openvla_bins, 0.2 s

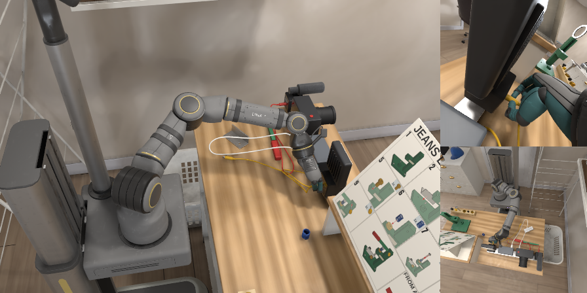R 294 125 1259, 26 66 70, 13 70 -71, 0, tips 13 30 90, 15 47 91, 5 38 52. Base. Camera 1030, 0 -71 -70

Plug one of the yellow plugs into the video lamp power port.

130 128 128 128 128 128 0 128 128 128 128 128 128 128 128 128 128 128 128
